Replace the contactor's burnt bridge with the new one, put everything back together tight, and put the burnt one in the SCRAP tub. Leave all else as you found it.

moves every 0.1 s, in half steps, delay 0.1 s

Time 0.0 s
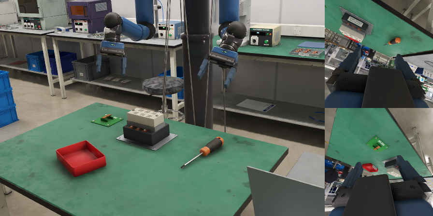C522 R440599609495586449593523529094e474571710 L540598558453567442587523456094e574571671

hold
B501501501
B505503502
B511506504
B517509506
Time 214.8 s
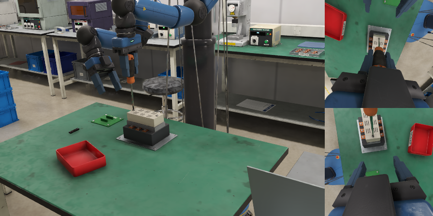C522 R448603560537583458441486420076e467570651 L468584546502600499561500579031e528540596

R532474465523534473500 L502476499500470500500
R546462450537546461500 L511468491498468504500
R555454442544554454500 L526474481493472512500
R558450438550556455500 L541484468490468521500
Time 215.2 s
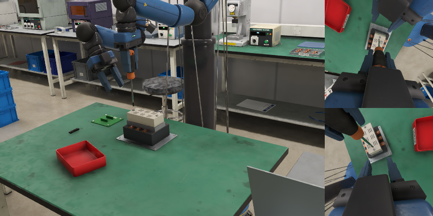C522 R457595550547581465420522444044e464567640 L471578544498600497543504590031e530542596

R559450437554556458500 L553492460488462525500
R559450437556556461500 L558496457486460526500
R559452440558556464500 L560496456487458528500
R555452442562556467500 L557496456487458528500
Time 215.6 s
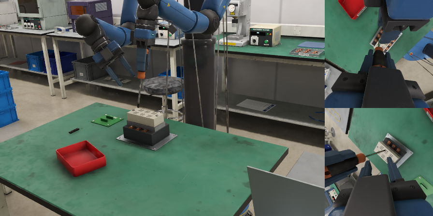C522 R470585536558578477419559497044e461559622 L483577534481597484511519598031e543552599

R554450441564554470500 L557496456485458529500
R554450441566552473500 L557496456486460530500
R554452441568552477500 L557494456488460529500
R555454442569550481500 L555494457488462529500
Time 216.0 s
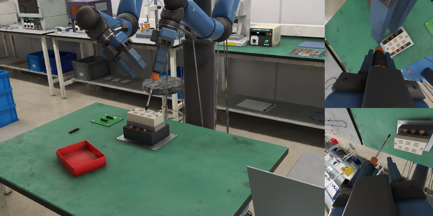C522 R480575524566574489439561550044e461550609 L494576525469589468480526594031e553558602

R553460446564544484500 L552494459489466527500
R548482464544532490500 L541494468491474523500
R541504483524518496500 L527496480494482516500
R523510495 L514498493496490508500
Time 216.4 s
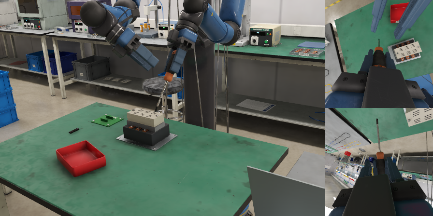C522 R492570514571570499464538585044e463535594 L504576517461580454454526585031e562563607

hold
hold
R498500501500500500500
hold
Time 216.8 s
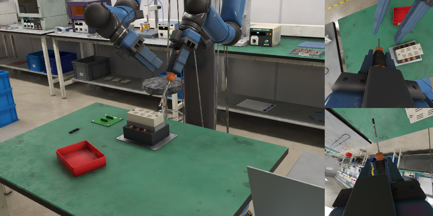C522 R493570514571570499465536586044e464534593 L505575517461579452451527583031e563564608

R504504499
R524522504501500497500
R544540505502498496500
R548544504 L500498500
